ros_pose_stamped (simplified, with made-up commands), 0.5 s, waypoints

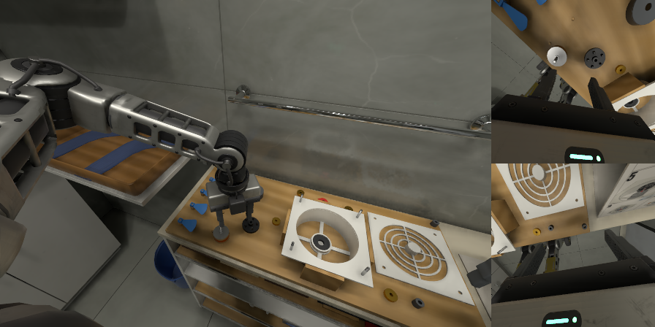R 369 -354 970, 0 0 -100, 0 -100 0, 110. L 374 152 911, 1 -1 -100, 59 -81 1, 60. Base. Camera 120 30 1319, 73 27 -63, 35 -94 0
right_pose: {position: {x: 0.3688, y: -0.3536, z: 0.9700}, orientation: {x: -1.000, y: 0.000, z: -0.001, w: 0.001}}
right_gripper: {position: 0.1100}
left_pose: {position: {x: 0.3735, y: 0.1517, z: 0.9113}, orientation: {x: 0.951, y: 0.308, z: 0.002, w: 0.003}}
left_gripper: {position: 0.0596}
base: {forward: 0.0000, left: 0.0000, turn_left: 0.000}

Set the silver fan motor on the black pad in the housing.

right_pose: {position: {x: 0.3687, y: -0.3536, z: 0.9700}, orientation: {x: -1.000, y: 0.000, z: -0.001, w: 0.000}}
left_pose: {position: {x: 0.3608, y: 0.1923, z: 0.8991}, orientation: {x: 0.951, y: 0.309, z: 0.001, w: 0.000}}
